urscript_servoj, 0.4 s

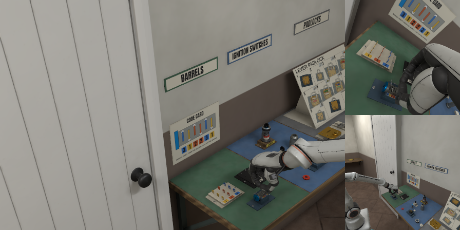R joints -15 -16 134 -24 20 18, 535 122 56, 14 1 -99, 98 12 14, 0, tips 24 58 154, 26 75 157, 9 62 93, -14 60 83, -31 58 76. Torso joints 338. Base. Camera -526 939 1144, 79 -36 -49, -45 -89 -8
servoj([-0.2540, -0.2741, 2.3455, -0.4158, 0.3529, 0.3150])
rq_move(255)
set_thumb([0.024, 0.058, 0.154])
set_index([0.026, 0.075, 0.157])
set_middle([0.009, 0.062, 0.093])
set_ring([-0.014, 0.060, 0.083])
set_little([-0.031, 0.058, 0.076])
set_torso([0.338])
set_base([0.000, 0.000, 0.0000])

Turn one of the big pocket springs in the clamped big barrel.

servoj([-0.2993, -0.2968, 2.3673, -0.6485, 0.3796, 0.5848])
rq_move(199)
set_thumb([0.021, 0.029, 0.160])
set_index([0.022, 0.104, 0.162])
set_middle([0.009, 0.060, 0.102])
set_ring([-0.014, 0.056, 0.091])
set_little([-0.030, 0.056, 0.082])
